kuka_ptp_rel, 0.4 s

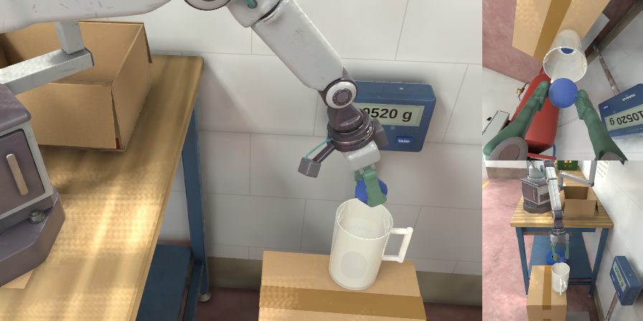R joints -61 83 58 0 17 1, 294 527 870, 19 33 -93, -87 49 0, 45. Camera 630 -30 1458, -58 48 -66, 64 77 0

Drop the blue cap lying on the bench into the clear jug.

PTP_REL {A1 -0.01, A2 4.00, A3 -4.69, A4 -0.18, A5 0.46, A6 0.09}
GRIP(38.8)
